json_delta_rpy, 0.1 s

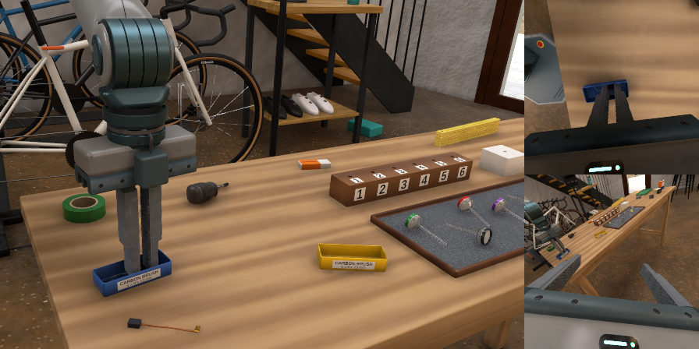R 685 -13 194, 4 92 -40, 90 -20 -38, 128. L 375 417 19, 0 0 -100, 68 74 0, 12. Camera 594 -106 388, -13 91 -40, 98 17 6

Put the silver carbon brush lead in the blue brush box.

{"left": {"position": {"x": -0.4, "y": 0.6, "z": -0.3}, "grip": 0.17}}
